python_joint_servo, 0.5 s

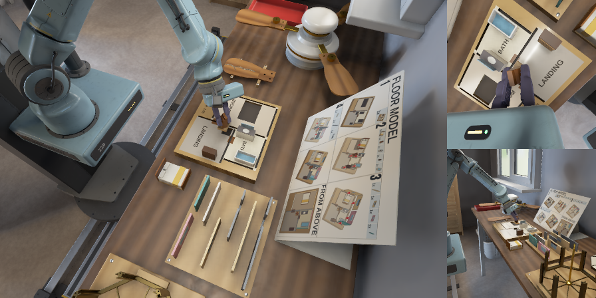R joints -66 46 -59 119 19 22 -142, 535 103 114, 40 -38 -83, -70 -72 -1, 16. Torso joints 449. Base. Camera 694 -288 688, -18 47 -87, 93 36 0
arm.servo_j([-1.152, 0.794, -1.035, 2.078, 0.332, 0.379, -2.473])
arm.gripper.move(0.016)
torso.move(0.449)
base.move(0.000, 0.000, 0.000)

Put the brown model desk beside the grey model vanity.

arm.servo_j([-1.131, 0.883, -0.959, 2.042, 0.379, 0.351, -2.399])
arm.gripper.move(0.009)
